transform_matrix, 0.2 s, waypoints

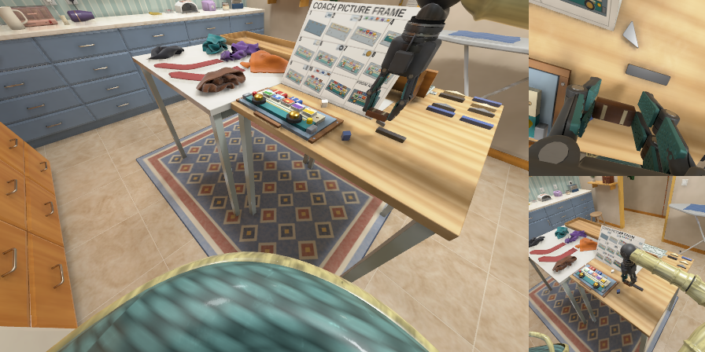R 651 -90 909, -1 -1 -100, -41 -91 1, 53. Base. Camera 110 29 1134, 62 25 -74, 38 -92 0
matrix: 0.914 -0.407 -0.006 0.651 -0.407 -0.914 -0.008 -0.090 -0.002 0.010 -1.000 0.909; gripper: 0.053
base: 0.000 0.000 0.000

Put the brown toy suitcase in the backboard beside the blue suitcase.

matrix: 0.921 -0.390 -0.002 0.673 -0.390 -0.921 0.002 -0.029 -0.002 -0.001 -1.000 0.908; gripper: 0.043
